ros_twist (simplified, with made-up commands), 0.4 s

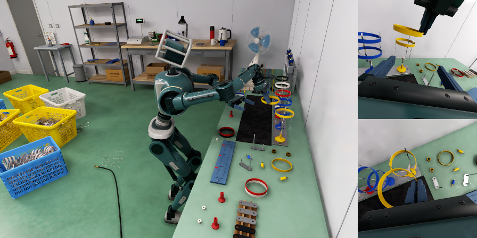R 610 -122 284, 44 -24 -86, -42 -91 4, 4. L 509 -36 212, 76 -64 -9, -64 -77 2, 110. Base. Camera 224 -1456 887, -11 87 -47, 99 9 -6

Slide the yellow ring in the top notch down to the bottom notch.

right_twist: {linear: {x: 0.018, y: -0.003, z: -0.001}, angular: {x: -0.02, y: -0.01, z: 0.01}}
right_gripper: {position: 0.000}
left_twist: {linear: {x: 0.187, y: -0.013, z: -0.002}, angular: {x: 0.00, y: 0.00, z: 0.00}}
left_gripper: {position: 0.110}
cmd_vel: {linear: {x: 0.000, y: 0.000}, angular: {z: 0.000}}
